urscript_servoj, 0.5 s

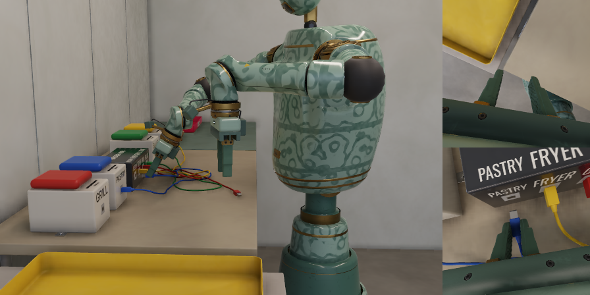R joints 72 35 -93 102 65 -92 -61, 525 -173 56, 48 -13 -87, -27 -96 -1, 15. L joints 77 76 -73 116 121 -110 75, 394 378 184, 1 0 -100, -1 -100 0, 42. Torso joints 383. Base. Camera 631 1486 443, -20 -96 -18, -98 20 0
servoj([1.2589, 0.6171, -1.6247, 1.7774, 1.1359, -1.6046, -1.0629]) # right
rq_move(221) # right
servoj([1.3424, 1.3273, -1.2817, 2.0241, 2.1162, -1.9277, 1.3023]) # left
rq_move(158) # left
set_torso([0.383])
set_base([0.000, 0.000, 0.0000])

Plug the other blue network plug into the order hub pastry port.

servoj([1.2574, 0.6196, -1.6255, 1.7729, 1.1248, -1.5966, -1.0685]) # right
rq_move(254) # right
set_base([0.000, 0.000, 0.0001])
